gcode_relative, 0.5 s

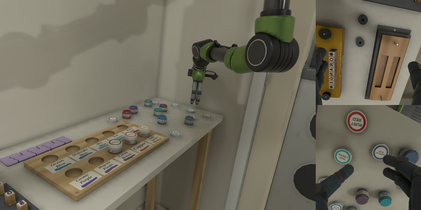R 332 -441 87, 0 4 -100, -46 89 3, 47, tips 0 -33 145, 12 31 147, -12 31 146. L 409 640 119, -7 -8 -99, -100 -5 7, 126, tips 0 75 145, 12 -74 147, -12 -74 147. Base. Camera -63 523 378, 49 -81 -31, -84 -54 8

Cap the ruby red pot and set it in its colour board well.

T1 G91 G1 X-40.0 Y-32.2 Z-11.7 A-0.5 B0.5 C-1.4 S46.9
